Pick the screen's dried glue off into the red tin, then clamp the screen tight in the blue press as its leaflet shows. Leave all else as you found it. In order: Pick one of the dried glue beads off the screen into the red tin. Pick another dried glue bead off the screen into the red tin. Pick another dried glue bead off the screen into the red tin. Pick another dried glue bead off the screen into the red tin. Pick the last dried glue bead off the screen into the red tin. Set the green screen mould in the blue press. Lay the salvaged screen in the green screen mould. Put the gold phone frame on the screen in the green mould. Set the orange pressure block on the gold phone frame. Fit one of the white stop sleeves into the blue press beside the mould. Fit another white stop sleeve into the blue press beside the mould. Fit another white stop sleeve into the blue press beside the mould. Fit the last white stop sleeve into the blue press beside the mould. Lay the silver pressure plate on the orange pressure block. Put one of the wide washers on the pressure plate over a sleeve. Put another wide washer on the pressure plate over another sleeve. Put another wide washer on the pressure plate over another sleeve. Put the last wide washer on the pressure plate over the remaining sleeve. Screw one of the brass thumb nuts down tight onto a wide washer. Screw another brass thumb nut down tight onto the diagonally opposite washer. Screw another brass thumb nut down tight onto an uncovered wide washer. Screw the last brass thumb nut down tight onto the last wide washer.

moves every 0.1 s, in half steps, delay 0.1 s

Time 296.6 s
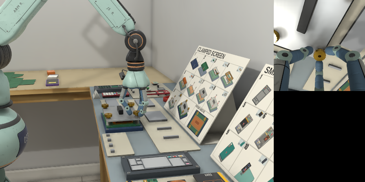C513 R498587534501600500598499520031t500477646i520512646m479512647e436462533

R500500500500380500500
R500500500500380500500
R500500500498382500500
R500500500498382500500
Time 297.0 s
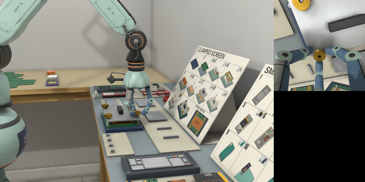C513 R498587534500600501548499588031t500477646i520512646m479512647e436463533

R500500500500384500500
R500500500500382500500
R500500500500384500500
R500500500500382500500t500505500i497498500m505498500
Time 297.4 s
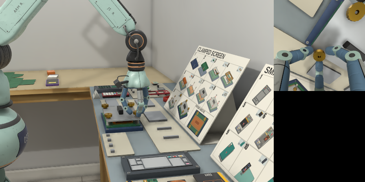C513 R498587534500600500463500593031t500477646i520512646m479512647e436463533

R500500500500382500500
R500500500500392500500t500505500m505497500
R500500500500430500500t500499500i497498501
R500500500i497498500m501500499
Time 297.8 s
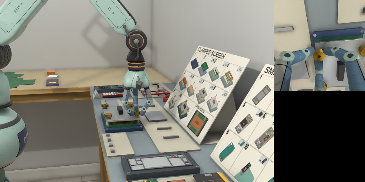C513 R498587534500600500406499533024t500480647i517510646m482510647e436463533

Rt500502500i500499500m504500499
Rt500507498i494496497m510496496
R500500500500508500500t500509496i491495495m512494494
R500500500500548500500t500509496i490494494m513493493
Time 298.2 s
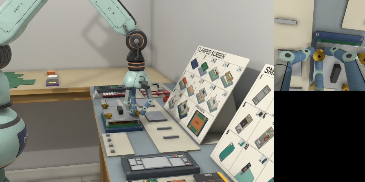C513 R498587534499600500403499522023t500481647i516510647m483509647e436463533

R500500500500592500500t500509496i489494494m513493493
R500500498500614500500
R500498498500618500500t500510496i487494494m514491493
R500498498500620500500t500511495i486493493m516490492
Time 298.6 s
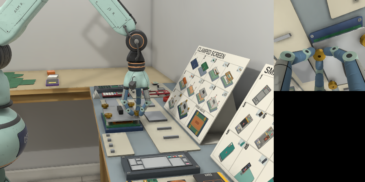C513 R498587534500600500430499571021t500482646i516509646m484509647e437463533

R498500500500618500500t500512494i484492491m517489490
R498500500500616500500i484491491
R498498500500618500500
R498498500500618500500
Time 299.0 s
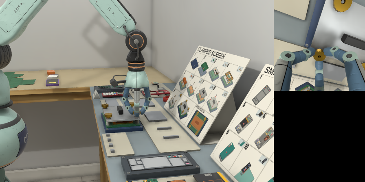C513 R498587534500600500511500599020t500482646i516509646m484509647e436463533

R500500500502618500500
R500498500502618500500
R498498500500618500500
R500498500500618500500
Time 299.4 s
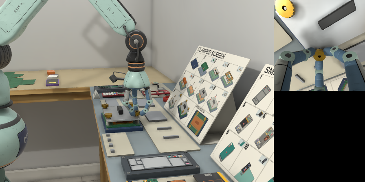C513 R498587534500600501584500555020t500482646i516509646m484509647e436463533

R500498500500620500500
R500498500500620500500
R500498500502618500500
R500498500502620498500i484493492
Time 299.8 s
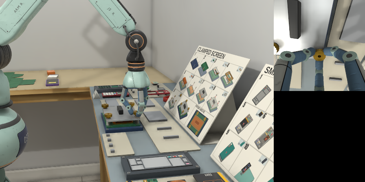C513 R498587534500600500596500470020t500482646i516509646m484509646e436463533

R500498500500618498500
R500498500500620500500
R500498500500618500500
R500498500500618500500
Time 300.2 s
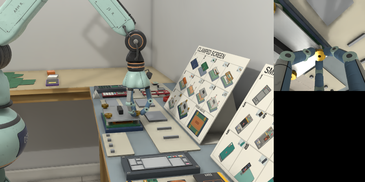C513 R498587534500600500537500407020t500482646i516509646m484509646e436463533

R500498500502620500500
R500498500502620500500
R500498500500618500500
R500498500500618500500
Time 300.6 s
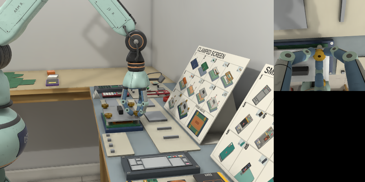C513 R498587534500600501452500412020t500482646i516509646m484509646e436463533

R500498500500610500500
R500498498500570500500
R500498498500524500500
hold
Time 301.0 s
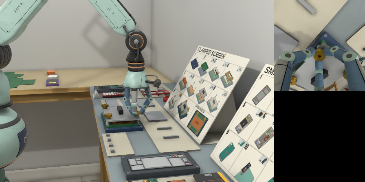C513 R498587534500600500406500467020t500482646i516509646m484508646e436463533

hold
R500498500500496500500t500506498i492496497m509495496
R500498500500484500500t500501500i500500501m501500500
R500498498500444500500t500498500i502501500m498501500
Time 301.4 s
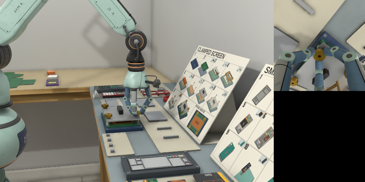C513 R498587534500600500406500467021t500482646i516510646m483509647e436463533

R500500498498406500500t500497499i503501499m497502499
R500500500498386500500t500497499
R500500502500382500500m499501500
R500500500500380500500
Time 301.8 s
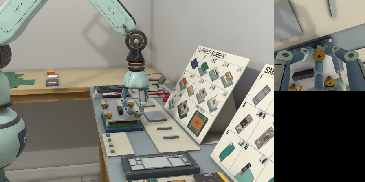C513 R498587534500600500448500414027t500478646i518511646m481510646e436463533

R500500500500382500500t500500501i501501501m499501501
R500500500500382500500t500499501m499501500
R500500500500380500500
R500500500500382500500i501500500m500501500
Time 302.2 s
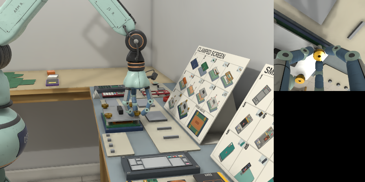C513 R498587534500600500534500406030t500477647i520512646m480511647e436463533

R500500500500384500500
R500500500500384500500
R500500500498384500500
R500500500498382500500
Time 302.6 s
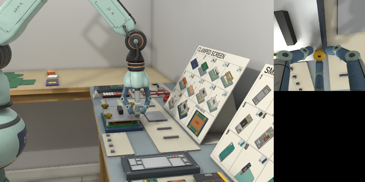C513 R498587534500600501594500465031t500477647i520512646m480512647e436463533

R500500500500382500500
R500500500500384500500
R500500500500380500500
R500500500498382500500
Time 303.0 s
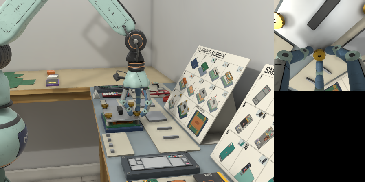C513 R498587534500600501587499550031t500477647i520512646m480512647e436463533

R500500500498382500500
R500500500498384500500
R500500500500382500500
R500500500500380500500
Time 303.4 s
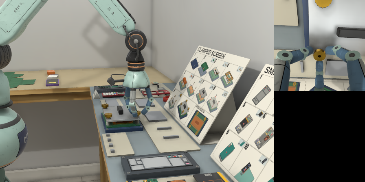C513 R498587534500600500518500598031t500477647i520512646m480512647e436463533

R500500500500380500500
R500500500498384500500
R500500500498384500500t500505500i496498500m505497500
R500500500498382500500
